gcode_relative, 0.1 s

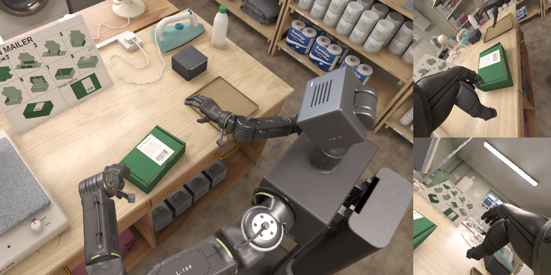R 504 -82 1011, 74 7 -67, 66 7 74, 69, tips 12 -2 104, 18 80 105, 3 80 105, -11 81 102, -23 82 89. L 469 279 1012, 0 0 -100, -54 84 0, 60, tips 13 -3 104, 18 -76 106, 3 -75 105, -10 -76 102, -23 -78 91. Base. Camera 49 502 1945, 31 -47 -83, -76 -65 9

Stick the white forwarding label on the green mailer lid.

M2
